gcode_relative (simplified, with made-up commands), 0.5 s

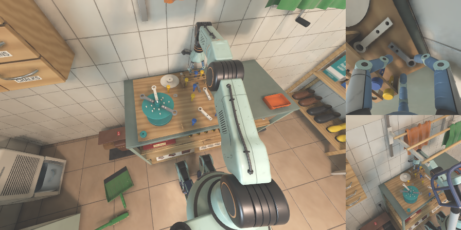R 675 -121 48, 4 0 -100, 48 -88 2, 54, tips 0 -35 147, 30 18 147, -30 18 147. Base. Camera 53 194 596, 48 -12 -87, -25 -97 0

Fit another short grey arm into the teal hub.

G91 G1 X0.9 Y-2.8 Z-5.3 A0.0 B0.0 C0.0 S54.0
